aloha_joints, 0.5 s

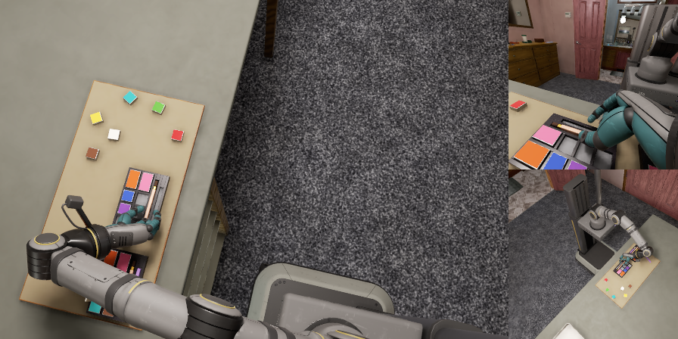R joints 3 55 -8 58 150 -104 10, 477 -189 43, -3 -64 -76, -100 4 0, 10, tips 13 23 104, 13 54 105, 5 37 62. Torso joints 539. Base. Camera 241 -71 1048, 5 -24 -97, -97 -22 1
[0.047, 0.965, -0.138, 1.018, 2.613, -1.816, 0.168, 0.12, 0.013, 0.023, 0.104, 0.013, 0.054, 0.105, 0.005, 0.037, 0.062, 0.539, 0.000, 0.000, 0.000]

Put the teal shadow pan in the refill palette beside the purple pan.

[0.010, 0.958, -0.123, 1.009, 2.627, -1.857, 0.200, 0.00, 0.013, 0.030, 0.104, 0.013, 0.046, 0.105, 0.005, 0.037, 0.062, 0.539, 0.000, 0.000, 0.000]
